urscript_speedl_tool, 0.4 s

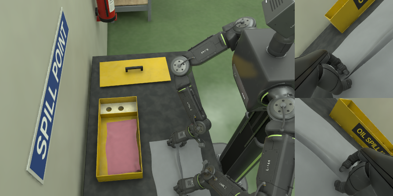R 161 1140 544, -1 100 0, -100 -1 -6, 29, tips 13 21 103, 17 53 104, 4 73 105, -11 61 102, -23 71 92. L 174 1140 334, -1 100 0, 100 1 5, 14, tips 13 -28 103, 18 -48 104, 3 -62 104, -10 -53 102, -23 -54 92. Base. Camera 1152, 0 80 60, 100 -1 0

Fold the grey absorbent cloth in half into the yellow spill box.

speedl(in_tool([0.001, 0.000, 0.003, 0.00, 0.00, 0.00]), a=5) # right
rq_move(231) # right
set_thumb([0.000, 0.012, -0.002]) # right
set_index([0.000, -0.011, 0.000]) # right
set_middle([0.001, -0.009, 0.000]) # right
set_ring([0.000, -0.010, 0.000]) # right
set_little([0.000, -0.003, 0.000]) # right
speedl(in_tool([0.000, -0.002, 0.003, 0.00, 0.00, 0.00]), a=5) # left
rq_move(255) # left
set_thumb([0.000, -0.007, -0.001]) # left
set_index([-0.001, 0.005, -0.001]) # left
set_middle([0.001, 0.007, 0.000]) # left
set_ring([0.000, 0.004, 0.000]) # left
set_little([0.000, 0.005, 0.000]) # left
set_base([0.000, 0.000, 0.000])
